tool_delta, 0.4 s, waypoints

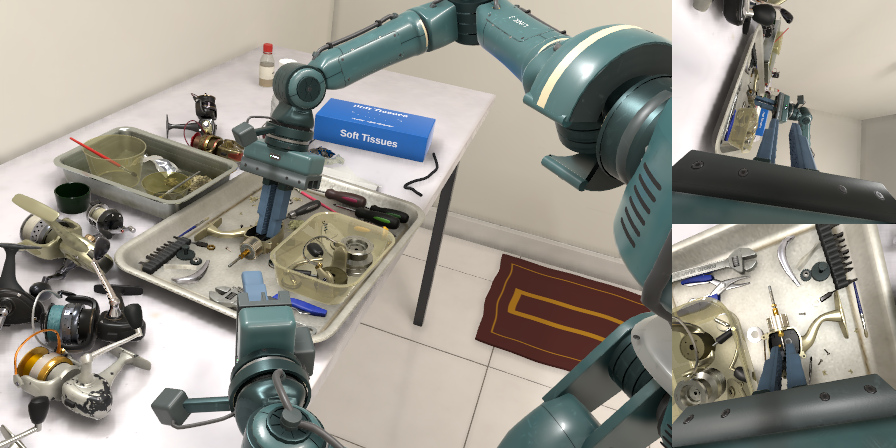R -47 497 816, -13 94 -30, -87 4 50, 8. L -44 410 542, -21 0 98, 0 -100 0, 16. Camera 530, 5 51 86, 99 -10 0

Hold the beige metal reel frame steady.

R520501478501488499501 L500500500500500500500
